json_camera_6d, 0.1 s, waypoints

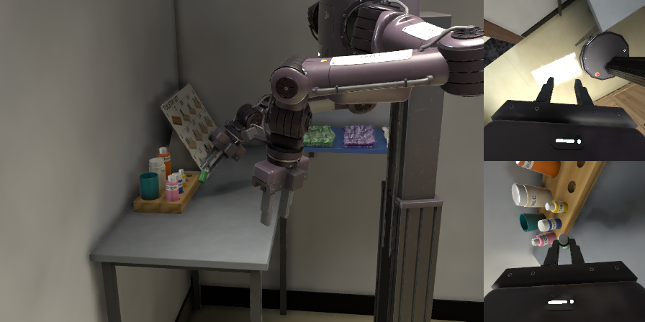R -107 22 1744, -64 77 10, 68 50 53, 21. L 66 107 1098, -10 90 43, 71 -24 66, 41. Base. Camera 688, -2 -95 -32
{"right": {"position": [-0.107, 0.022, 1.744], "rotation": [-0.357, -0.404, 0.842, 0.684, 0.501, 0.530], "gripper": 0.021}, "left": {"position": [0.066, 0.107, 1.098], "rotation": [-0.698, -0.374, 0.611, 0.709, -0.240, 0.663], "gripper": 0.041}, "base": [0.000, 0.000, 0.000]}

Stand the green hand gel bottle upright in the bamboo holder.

{"right": {"position": [-0.110, 0.015, 1.762], "rotation": [-0.447, -0.506, 0.737, 0.629, 0.408, 0.662], "gripper": 0.014}, "left": {"position": [0.066, 0.107, 1.097], "rotation": [-0.709, -0.371, 0.600, 0.698, -0.246, 0.672], "gripper": 0.041}, "base": [0.000, 0.000, 0.001]}
